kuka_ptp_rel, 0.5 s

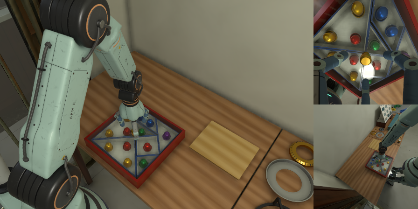R joints -15 23 128 -7 22 89, 344 98 106, 0 -1 -100, 38 -92 1, 83, tips 0 -49 146, 43 25 147, -43 25 147. Torso joints 276. Base. Camera -54 -368 920, 50 43 -75, 65 -76 -1

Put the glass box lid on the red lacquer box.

PTP_REL {A1 -0.34, A2 -10.59, A3 -1.59, A4 2.04, A5 12.18, A6 -2.00}
GRIP(84.3)
